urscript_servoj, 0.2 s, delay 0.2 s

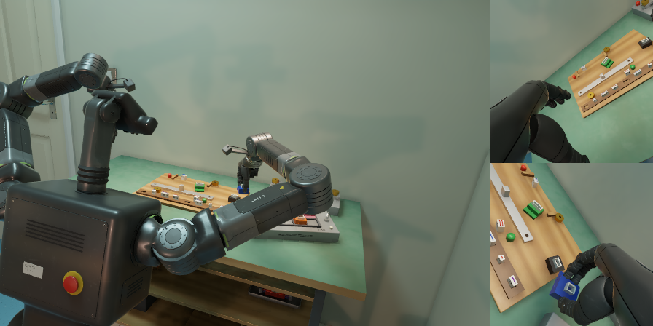R joints 140 52 -114 98 101 -55 16, 597 -217 112, 1 0 -100, 87 48 1, 24, tips 15 27 124, 23 66 125, 7 66 125, -10 43 56, -22 42 51. L joints 155 40 -78 113 107 -105 76, 386 125 302, 0 0 -100, -100 0 0, 96, tips 15 12 123, 21 -106 124, 4 -106 125, -13 -107 122, -28 -104 102. Torso joints 118. Base. Camera -458 -499 598, 91 25 -34, 29 -95 9
servoj([2.4427, 0.9019, -1.9821, 1.7064, 1.7604, -0.9628, 0.2788]) # right
rq_move(191) # right
set_thumb([0.015, 0.027, 0.124]) # right
set_index([0.023, 0.066, 0.125]) # right
set_middle([0.007, 0.066, 0.125]) # right
set_ring([-0.010, 0.043, 0.056]) # right
set_little([-0.022, 0.042, 0.051]) # right
servoj([2.6988, 0.6967, -1.3547, 1.9679, 1.8619, -1.8251, 1.3273]) # left
rq_move(0) # left
set_thumb([0.015, 0.012, 0.123]) # left
set_index([0.021, -0.106, 0.124]) # left
set_middle([0.004, -0.106, 0.125]) # left
set_ring([-0.013, -0.107, 0.122]) # left
set_little([-0.028, -0.104, 0.102]) # left
set_torso([0.118])
set_base([0.000, 0.000, 0.0000])

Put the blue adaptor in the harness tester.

servoj([2.5144, 1.2096, -1.9984, 1.7615, 1.7611, -1.0826, 0.1079]) # right
rq_move(232) # right
set_thumb([0.017, 0.055, 0.114]) # right
set_index([0.022, 0.052, 0.121]) # right
set_middle([0.006, 0.052, 0.119]) # right
set_ring([-0.010, 0.044, 0.056]) # right
set_little([-0.021, 0.042, 0.051]) # right
servoj([2.6952, 0.6969, -1.3569, 1.9703, 1.8593, -1.8228, 1.3277]) # left
set_torso([0.119])
set_base([0.000, 0.000, 0.0001])
